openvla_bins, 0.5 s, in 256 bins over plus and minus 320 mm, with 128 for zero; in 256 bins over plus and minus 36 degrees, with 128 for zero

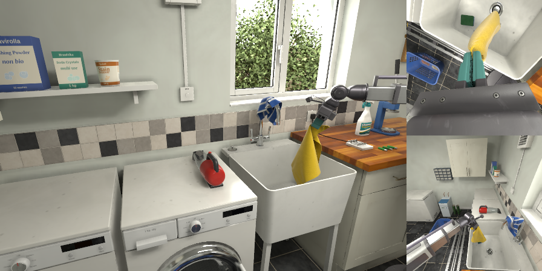R 567 -50 1116, -34 82 45, 58 -19 79, 2. Base. Camera 1445, -3 -95 -31

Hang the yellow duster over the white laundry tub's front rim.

129 147 134 128 128 128 1 128 128 128
